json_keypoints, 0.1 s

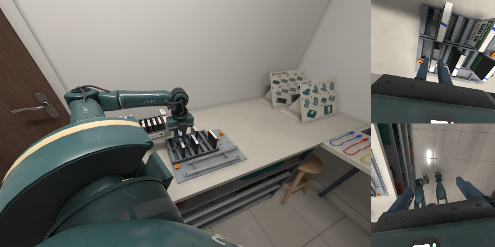R 398 -124 313, 0 0 -100, 0 -100 0, 110. L 318 437 131, 0 0 -100, 96 -28 0, 23. Base. Head 54 36. Camera 81 71 534, 48 65 -59, 81 -59 0
{"right": {"points": [397.7, -123.7, 432.6, 397.7, -58.7, 312.6, 397.7, -188.7, 312.6]}, "left": {"points": [318.0, 437.0, 250.9, 338.6, 431.2, 130.8, 296.9, 443.1, 130.9]}, "base": [0.0, 0.0, 0.000], "head": [0.941, 0.628]}

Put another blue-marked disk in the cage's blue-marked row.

{"right": {"points": [397.6, -123.6, 432.7, 397.5, -58.6, 312.7, 397.6, -188.6, 312.7]}, "left": {"points": [320.0, 432.0, 249.6, 340.9, 425.5, 129.7, 299.3, 437.5, 129.6]}, "head": [0.939, 0.628]}
